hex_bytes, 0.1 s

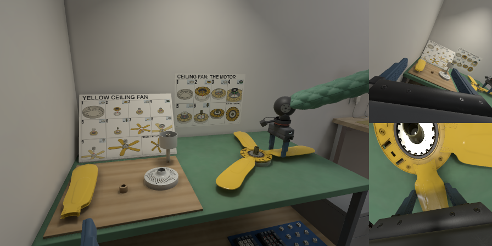R 437 378 854, 0 100 1, -26 -1 97, 72. L -161 203 166, -37 -8 93, 92 -20 35, 110. Base. Camera 416, 1 29 96, 100 -3 0

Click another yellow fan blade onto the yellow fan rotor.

7FE802804805809800388800800800800800800000800800800
